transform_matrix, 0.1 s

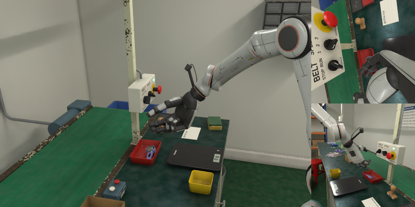R 228 -642 940, 95 -20 -24, -30 -35 -89, 62, tips 21 25 177, 34 108 178, 9 108 178, -14 57 94, -30 55 84. Camera 702 308 1464, -42 -82 -39, -88 47 -3
matrix: -0.090 -0.298 0.950 0.228 -0.917 -0.348 -0.196 -0.642 0.389 -0.889 -0.242 0.940; gripper: 0.062; thumb: 0.021 0.025 0.177; index: 0.034 0.108 0.178; middle: 0.009 0.108 0.178; ring: -0.014 0.057 0.094; little: -0.030 0.055 0.084

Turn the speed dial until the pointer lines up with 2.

matrix: -0.243 -0.275 0.930 0.187 -0.835 -0.429 -0.345 -0.668 0.494 -0.860 -0.126 0.961; thumb: 0.021 0.024 0.177
